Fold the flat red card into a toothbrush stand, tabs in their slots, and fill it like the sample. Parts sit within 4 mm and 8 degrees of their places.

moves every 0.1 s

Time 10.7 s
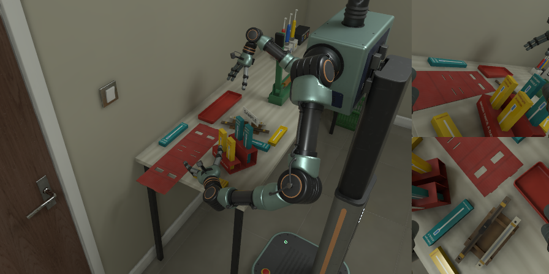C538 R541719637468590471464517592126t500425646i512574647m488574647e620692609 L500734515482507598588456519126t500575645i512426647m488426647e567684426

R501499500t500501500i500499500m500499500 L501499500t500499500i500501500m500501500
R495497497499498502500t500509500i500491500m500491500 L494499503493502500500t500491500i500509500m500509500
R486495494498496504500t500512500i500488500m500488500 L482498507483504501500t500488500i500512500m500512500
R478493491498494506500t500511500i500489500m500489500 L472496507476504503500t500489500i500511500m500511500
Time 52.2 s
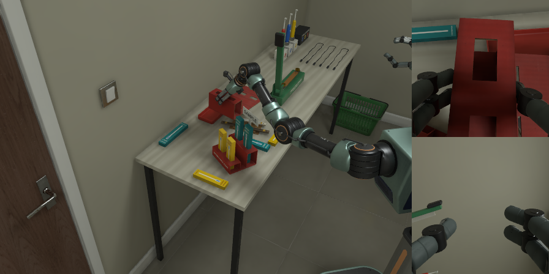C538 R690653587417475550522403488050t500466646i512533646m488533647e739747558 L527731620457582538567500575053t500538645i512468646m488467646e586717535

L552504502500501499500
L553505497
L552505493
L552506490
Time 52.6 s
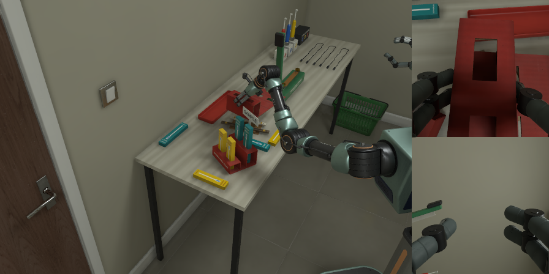C538 R690653587417475550522403488050t500466646i512533646m488533647e739747558 L549734619458582539567499574053t500538645i512468646m488467646e594731536

L552507490500501500500
L552508493
L549509498
L547510504
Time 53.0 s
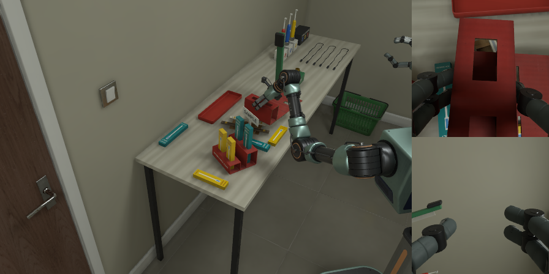C538 R690653587417475550522403488050t500466646i512533646m488533647e739747558 L570738617458582539568500573053t500538645i512468646m488468646e606742536

L545512510
L544514516
L540516520500499500500
L534516523
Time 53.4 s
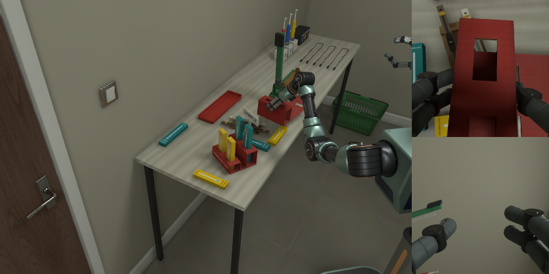C538 R690654587417475550523403488050t500466646i512533646m488533647e739747558 L588745625458582539567500574053t500538645i512468646m488468646e621744539

L531516526500499500500
L530516528
L529516529500499499500
L528516529
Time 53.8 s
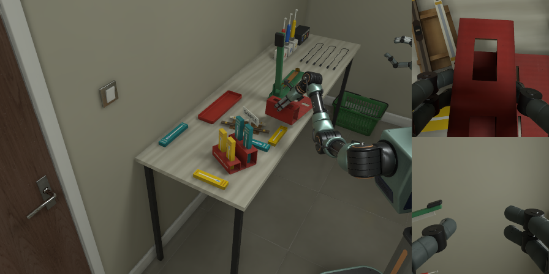C538 R690654587417475550523403488050t500466646i512533646m488533647e739747558 L600752637457582537566500575053t500538645i512468646m488468646e631739543

L527516527501499500500
L522516523
L515515517
L507508508
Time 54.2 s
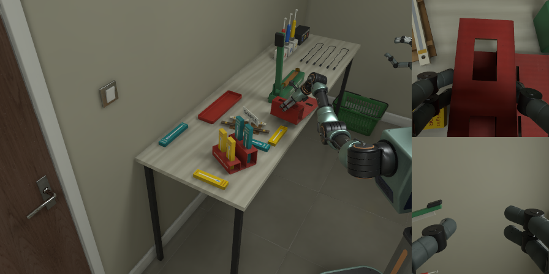C538 R690654587417475550523403488050t500466646i512533646m488533647e739747558 L608758646456582537565500576053t500538645i512468646m488468646e635729547

L502502501
hold
hold
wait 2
L499499498
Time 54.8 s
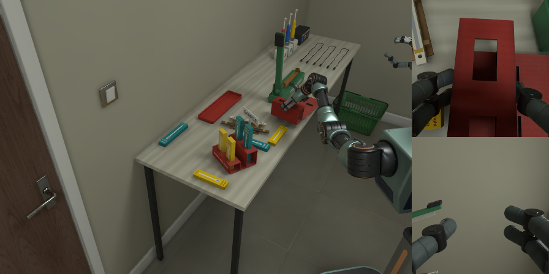C538 R690653587417475550523403488050t500466646i512533646m488533647e740747558 L608759647457582538565500576053t500538645i512468646m488468646e635729547

L498499497
hold
hold
L500499499
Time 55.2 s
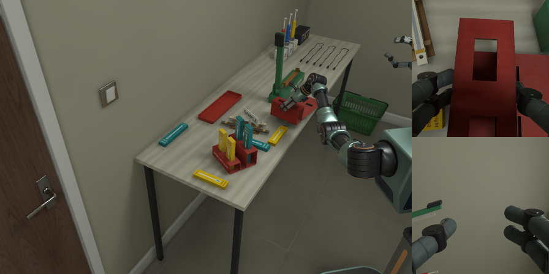C538 R690653587417475550523403488050t500466646i512533646m488533647e740747558 L608759647457582538565500576053t500538645i512468646m488468646e635729547

hold
L500501499
L499508499
L498514499
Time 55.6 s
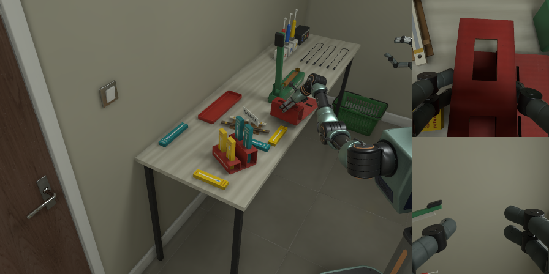C538 R690653587417475550523403488050t500466646i512533646m488533647e740747558 L608761647457582538565500576053t500538645i512468646m488468646e635729547

L498515499
L499511499
L500507499
L501504499501500500500
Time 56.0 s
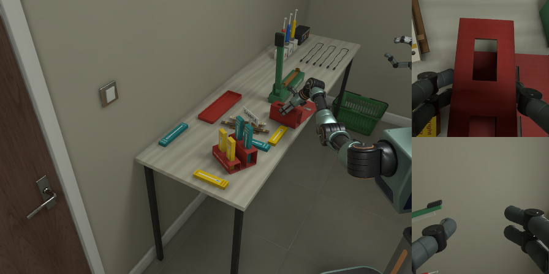C538 R690654587417475550523403488050t500466646i512533646m488533647e740747558 L607766648457582538565500576053t500538645i512468646m488468646e634731547

hold
hold
L500498498
hold
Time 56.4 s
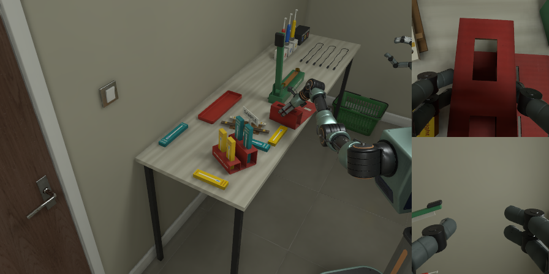C538 R690653587417475550523403488050t500466646i512533646m488533647e740747558 L607767648457582538565499576053t500538645i512468646m488468646e635731546

hold
R509503511498506504500t500505500i500495500m500495500 Lt500493499i500505499m500505499
R519508524496512509500 L500497499t500499500i500501500m500501500
R527513533495516512500t500505500m500495500 Lt500501500i500499500m500499500
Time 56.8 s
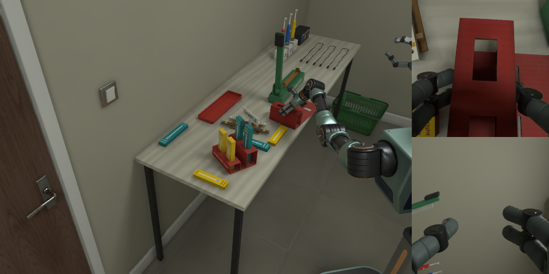C538 R694655593423472557527404489044t500469646i512530646m488530647e742751555 L607767648457582538565499576054t500538645i512467646m488467646e635731546

R530515536495518513500i500499500m500498500 L500495498t500503500i500497500m500497500
R533517539495520514500t500509498i500494499m500493499 L500485498t500503500i500496500m500496500
R535519539496521515500t500503500i500498500m500498500 L500474499500501500500t500506500i500491500m500492500
R536522538497522515500t500508498i500494499m500494499 L503469502501504500500t500513500i500484500m500484500
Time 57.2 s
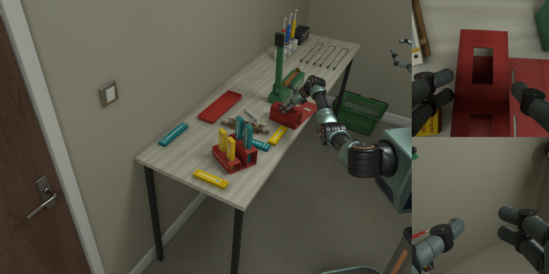C538 R708662610448463577543411486033t500476645i512526646m488525646e744761546 L607761648457582538566499575062t500542645i512463646m488463646e635729547

R537524536498522514500t500497501i500501501m500502501 L508471505501508500500t500517500i500478500m500478500
R537526536499524512500 L515474510502515500500t500522500i500476500m500476500
R536529535500525510500 L521479514502520499500t500514500m500483500
R531532532501525506500i500501500m500501500 L523486515503522498500t500509500
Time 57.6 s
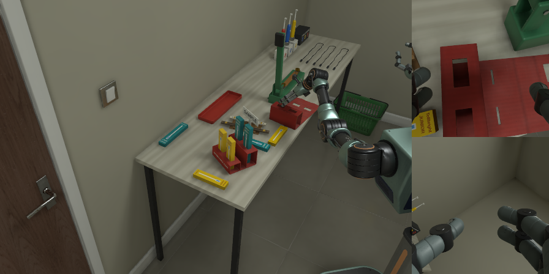C538 R725674626483459589551419472036t500473645i512526647m488526647e740768537 L614751652466581548579497561109t500564646i512438647m488438647e635726548

R527534529502525501500 L523491513503522498500t500504500
R518534524504521494500 L523495510503520498500
R510535521506517486500 L523495509504518498500t500501500i500499500
R504535518506513482500 L523494509504517498500t500499500
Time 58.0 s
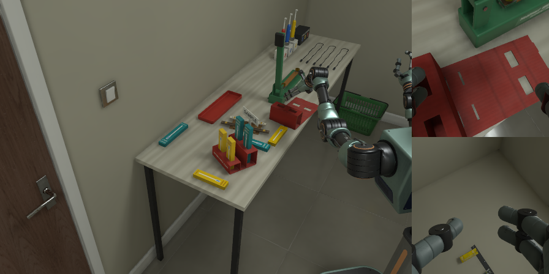C538 R733687636506454589536418455036t500473646i512527647m488526647e737772529 L623748658482580558592493538116t500568646i512435647m488435647e635727548

R496534515507503479500 L526492509505519499500
R487535513508492477500 L530489509507521500500
R484535509508485478500 L530488508508520501500
R484532505506483480500 L526488506507517501500
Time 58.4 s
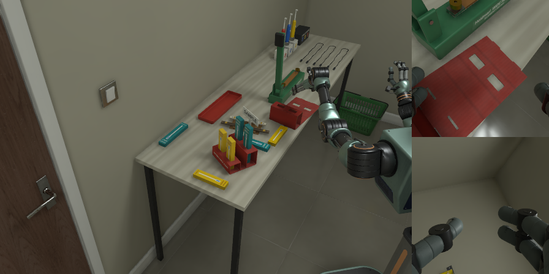C538 R729703643485444582510417445036t500473646i512527647m488526647e751774526 L636744663502574568599491507115t500567646i512434647m488435647e636727548

R483536504504483478500 L516491503505511500500
R482540504502485475500
R485539504500491474500
R489533504498498476500 L499500498500500500500
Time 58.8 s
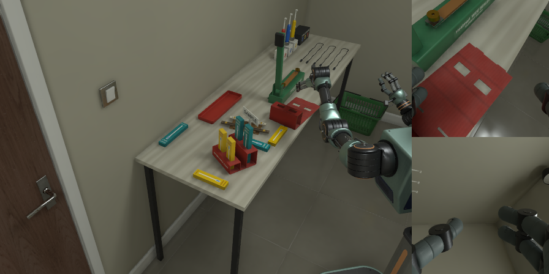C538 R721720645452453574492418443036t500473646i512527647m488526647e762773527 L641742664509571570600491496115t500567646i512434647m488435647e636727548

R494520502499501484500 L499499498
R498506500
R499499499500500498500
hold
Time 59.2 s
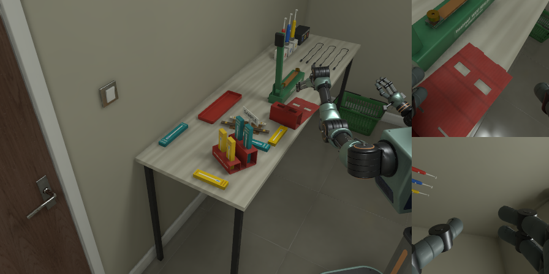C538 R720726646446461575480420444036t500473646i512527647m488526647e764773527 L641742664509571570600491496115t500567646i512434647m488435647e636727548

hold
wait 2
R499498498
R498498498
R498498499
